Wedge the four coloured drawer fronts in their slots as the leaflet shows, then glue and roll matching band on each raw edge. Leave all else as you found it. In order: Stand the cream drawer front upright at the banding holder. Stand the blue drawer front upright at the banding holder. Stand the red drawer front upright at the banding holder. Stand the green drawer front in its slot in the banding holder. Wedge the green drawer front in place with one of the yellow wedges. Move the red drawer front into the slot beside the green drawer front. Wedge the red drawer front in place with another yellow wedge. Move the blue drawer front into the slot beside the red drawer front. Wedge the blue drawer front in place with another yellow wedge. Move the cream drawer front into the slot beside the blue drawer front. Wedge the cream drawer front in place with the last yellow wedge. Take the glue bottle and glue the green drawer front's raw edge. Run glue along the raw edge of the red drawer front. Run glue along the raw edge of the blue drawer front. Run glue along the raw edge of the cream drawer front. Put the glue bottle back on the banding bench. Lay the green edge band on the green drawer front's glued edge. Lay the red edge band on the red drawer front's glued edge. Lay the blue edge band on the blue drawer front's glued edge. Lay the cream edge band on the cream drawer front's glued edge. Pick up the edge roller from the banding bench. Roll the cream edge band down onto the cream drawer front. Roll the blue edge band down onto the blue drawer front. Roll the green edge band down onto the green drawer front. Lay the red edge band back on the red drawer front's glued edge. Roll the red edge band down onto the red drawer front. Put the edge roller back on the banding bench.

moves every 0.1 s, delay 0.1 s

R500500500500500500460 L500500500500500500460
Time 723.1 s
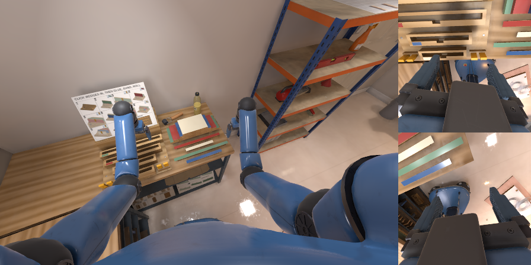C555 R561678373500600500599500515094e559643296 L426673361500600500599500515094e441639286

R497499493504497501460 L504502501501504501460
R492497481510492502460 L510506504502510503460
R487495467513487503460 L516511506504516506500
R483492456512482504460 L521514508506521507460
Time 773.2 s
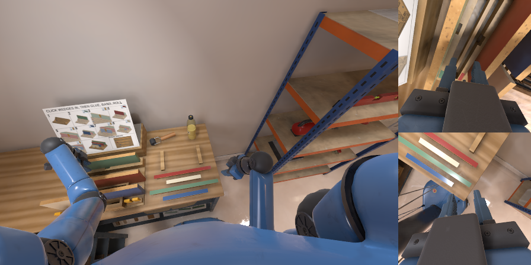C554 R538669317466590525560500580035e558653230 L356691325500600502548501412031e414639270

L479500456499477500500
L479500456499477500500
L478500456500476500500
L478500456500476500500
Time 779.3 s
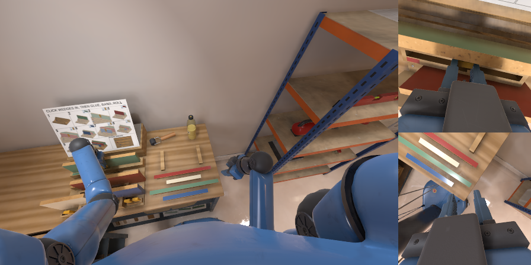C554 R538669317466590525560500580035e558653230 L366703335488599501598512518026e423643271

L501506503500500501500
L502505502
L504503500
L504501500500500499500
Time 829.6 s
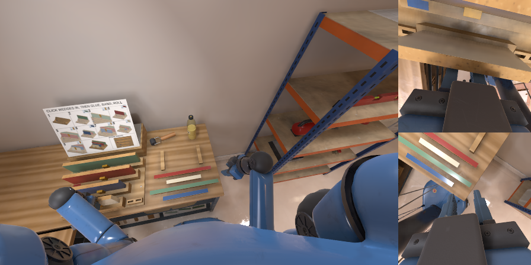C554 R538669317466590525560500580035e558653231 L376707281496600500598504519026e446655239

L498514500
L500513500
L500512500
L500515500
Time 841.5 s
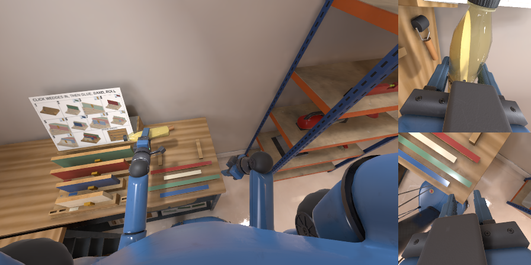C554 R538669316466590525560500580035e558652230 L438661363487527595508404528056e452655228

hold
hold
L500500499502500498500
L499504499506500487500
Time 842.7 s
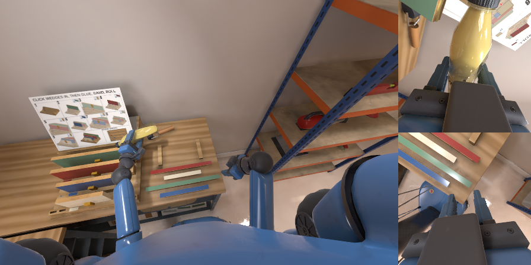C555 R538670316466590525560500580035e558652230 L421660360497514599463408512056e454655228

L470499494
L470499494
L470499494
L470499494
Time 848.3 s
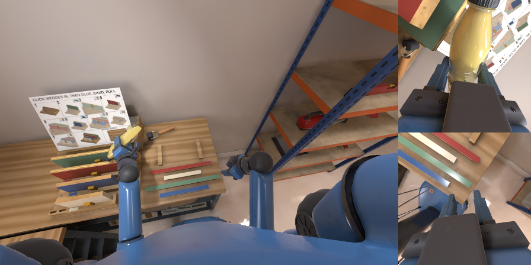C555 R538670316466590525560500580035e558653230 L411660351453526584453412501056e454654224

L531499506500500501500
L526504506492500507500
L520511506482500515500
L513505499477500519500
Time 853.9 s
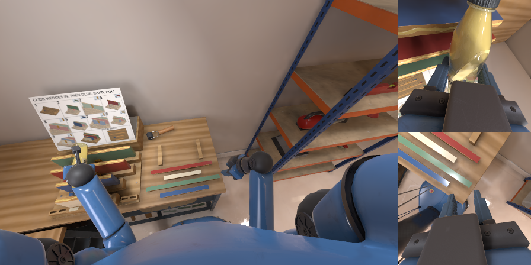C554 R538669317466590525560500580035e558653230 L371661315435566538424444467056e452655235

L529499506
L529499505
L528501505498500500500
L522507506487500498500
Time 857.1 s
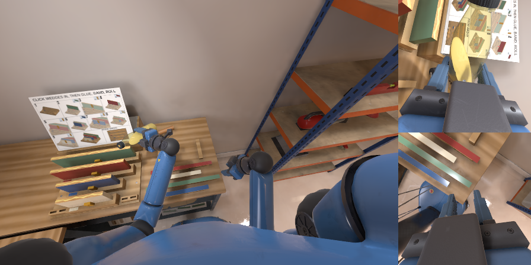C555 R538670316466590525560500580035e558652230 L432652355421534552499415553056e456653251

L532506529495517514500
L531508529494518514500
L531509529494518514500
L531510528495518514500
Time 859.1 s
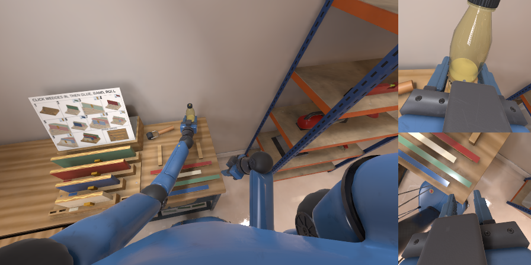C555 R538670316466590525560500580035e558652230 L493682408507525597600500493056e465643278

L499503500
hold
hold
hold
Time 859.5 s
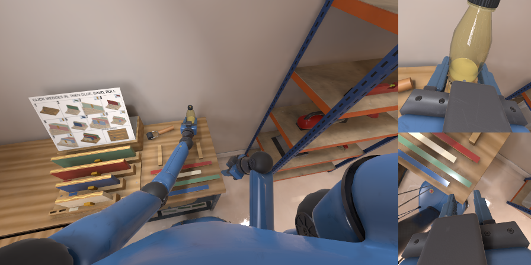C555 R538670316466590525560500580035e558652230 L493684409507526596600500493056e466641281

hold
L500498499
L500497499
hold
hold
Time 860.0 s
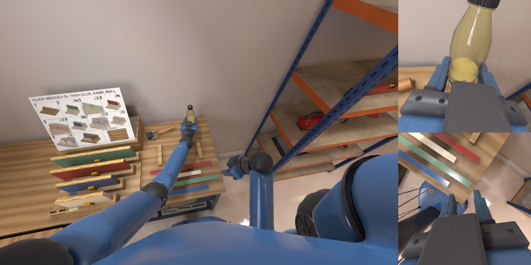C555 R538670316466590525560500580035e558652230 L493684409507526596600500493056e466642280

hold
L500503499
L500507498500501500500
L501506499
L500503500500500499522
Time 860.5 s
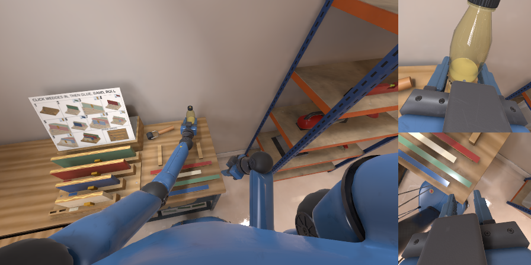C555 R538670316466590525560500580035e558652230 L493686408508526596600500492056e466641281

L500500500
L500500499500500500500
hold
hold
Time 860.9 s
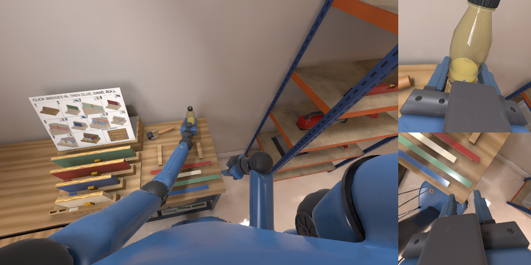C555 R538670316466590525560500580035e558652230 L493686409508526596600500492056e466641281

hold
L500500498
L499497488
L498494477
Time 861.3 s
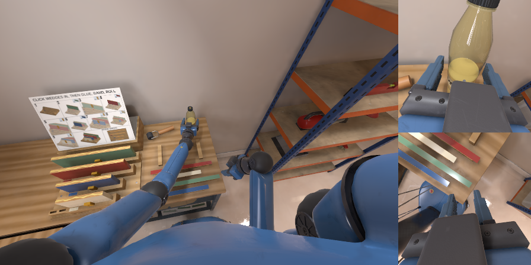C555 R538670316466590525560500580035e558652230 L493686408508526596600500492078e465643278

L498493471
L497490466
L496488459
L497490465
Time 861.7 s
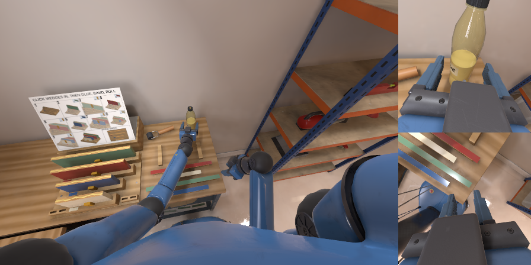C554 R538670316466590525560500580035e558653230 L492683394508526596600500492078e460651261

L499494483
L499498497
hold
hold
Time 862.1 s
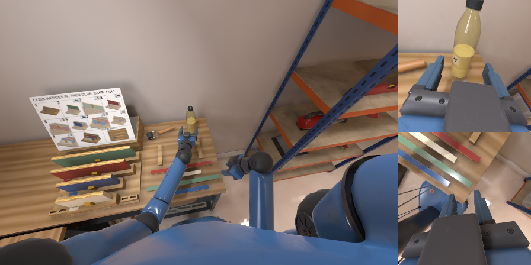C554 R538669317466590525560500580035e558653231 L492680387508526596600500492078e459652257

hold
R500499499
R500495499e500496500 L500495500e500495500
R500488500e500488500 L500488500e500488500
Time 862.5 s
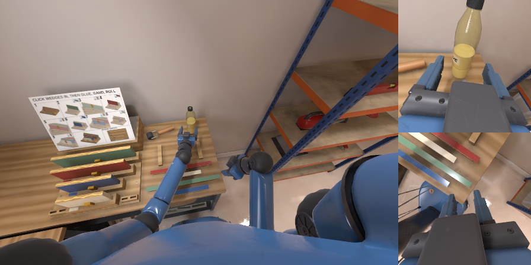C555 R538669316466590525560500580035e558652230 L491681387508526596600500492078e459652256

R500481501e500482501 L500480500e500482500
R500476500e500480502 L500476500e500480499
R500475499e500480503 L500475500e500480499
R500478500e500480501 L500478499e500480500
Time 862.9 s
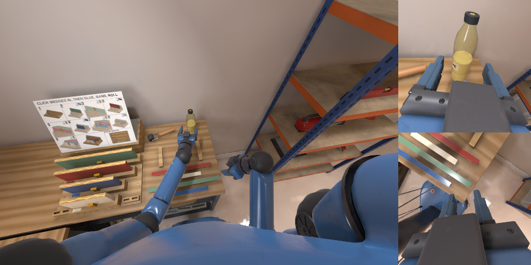C555 R538668316466590525560500580035e558653231 L491680387508526596600500492078e459652256

R500479500e500480500 L500479499e500480500
R500480500e500480500 L500480500e500480500
R500481500e500480500 L500481500e500480500
R500482500e500480498 L500482500e500480501
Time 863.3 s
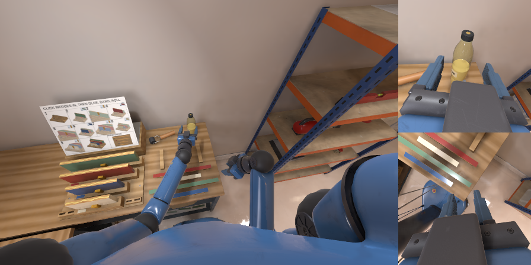C554 R538668316466590525560500580035e558653231 L491679387508526596600500492078e459652256

R500488500e500480496 L500487500e500480501
R500495500
hold
hold
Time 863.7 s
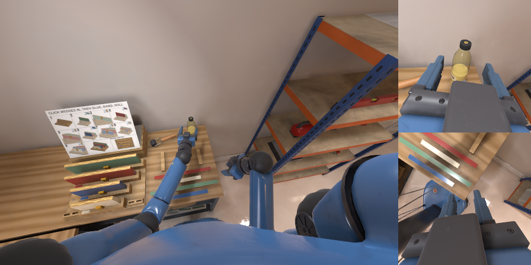C555 R538670317466590525560500580035e558652230 L491681387508526596600500492078e459652257

hold
hold
B500501500
B499506500
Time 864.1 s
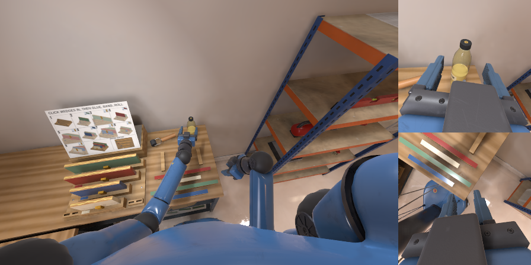C555 R538670316466590525560500580035e558653230 L491681387508526596600500492078e459652256

B497514501
B496524502
B495533503
B493541504
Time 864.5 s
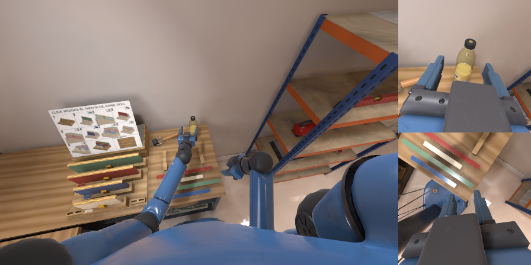C555 R537670316465590525560501580035e553653229 L491681387508526596600500492078e455652255

B492545504
B491548504
B491549504
B492549504
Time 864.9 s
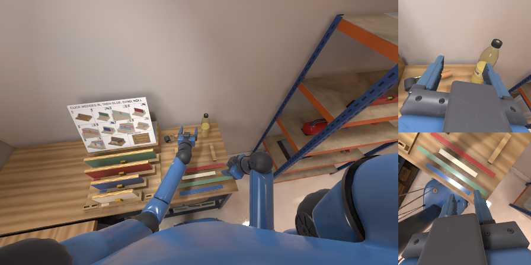C555 R538669317466591525560500580035e558653230 L492681387508526596600500492078e460652256

B492546504
B493542504
B494536504
B495528503
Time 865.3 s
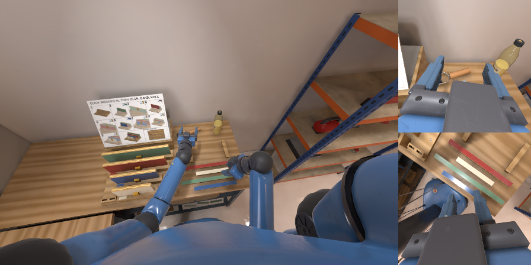C554 R538669317466591525560500580035e557653230 L492681387508526596600500492078e458652256

B496519502
B498510501
hold
hold
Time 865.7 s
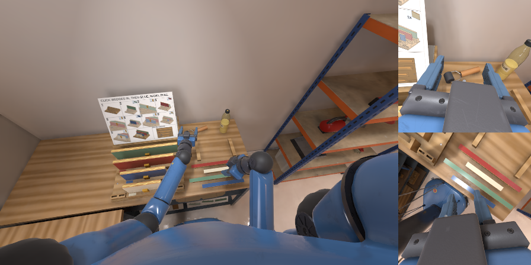C554 R539669317466591525560500580035e559653231 L492681387508526596600499492078e461652257

hold
hold
hold
hold
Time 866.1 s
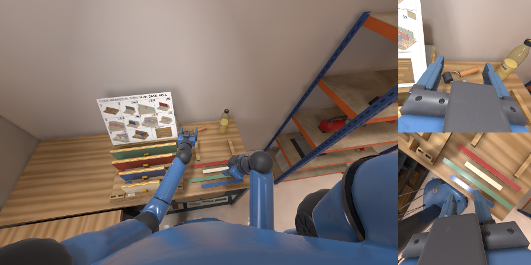C555 R538670316466590525560500580035e557653230 L491681387508526596600500492078e458652256

hold
hold
R501500500
hold
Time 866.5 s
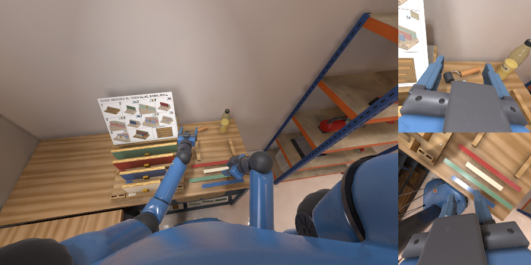C554 R538669317466590525560500580035e558653230 L492681387508526596600500492078e459652257

R504504502499504500500 L499503496498497498496
R509510505496512501500 L498510488494491493500
R515516507493521502500 L497517479490485488500
R521522510491528502500 L497523472486479485496
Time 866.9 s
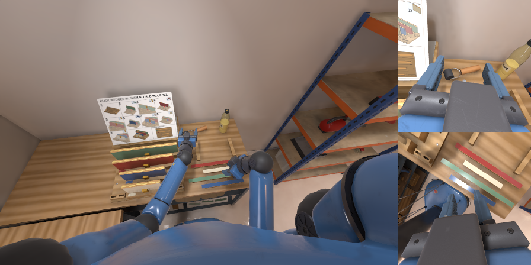C555 R540672318467591526566503575035e557653230 L491683384503530595600495498074e459652255

R525525511490532502500 L498526469484477483500
R526526512490533502500 L498527468484476483496
R525526512490532502500 L498526467483476483500
R525527511490532502500 L498525467483476483496
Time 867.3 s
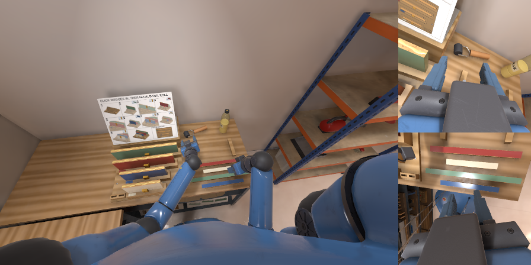C554 R550682323476594525592514536035e555653233 L490694371483552584590474534066e461653253

R526527511490532501500 L499525467483476483500
R527527510490532502500 L499524467483475483496
R527527511490532502500 L500523467483475483500
R528528511490532502500 L501522466483475483496
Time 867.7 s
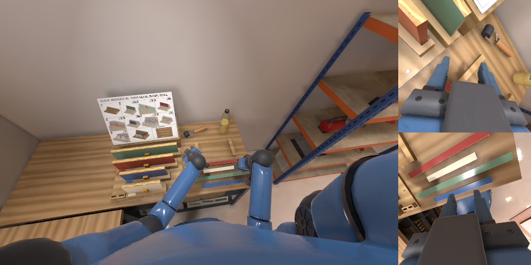C554 R562695327484597520597519485035e555654239 L489705356473576559562467571058e463652254

R528528511490532502500 L501522465483476483500
R529527510490532502500 L501523463484476483496
R528526510490532502500 L502523461484476483500
R528526510490532502500 L502523460483476482496
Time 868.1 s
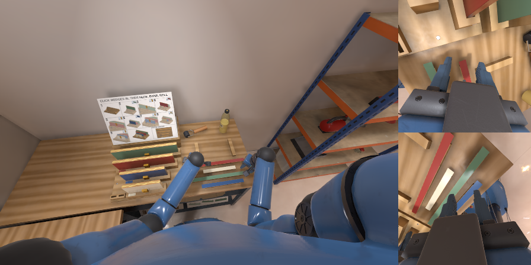C555 R574708332488599511577516438035e557655250 L490715341479594528523477595050e462652255

R528525510490532501500 L502520465485479484500
R528525510491532501500 L502515472489484488496
R525522508492529502500 L502509482493490493500
R519516506494522502500 L501503493497496497496
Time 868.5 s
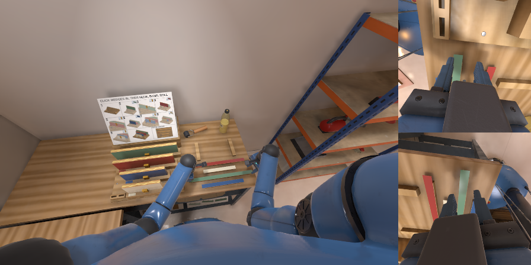C555 R587719337488599502537506407035e563654263 L491723325497600503488497599042e459653252

R512509504496513501500
R505503502498505500500 L500500500
R500500501500501499500
hold
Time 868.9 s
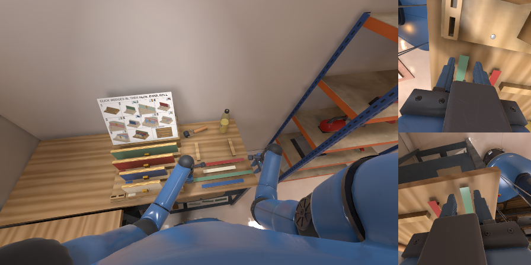C555 R593724339485599498515500401035e566653269 L491724323500600500485500599038e458653251

hold
hold
hold
L500501500
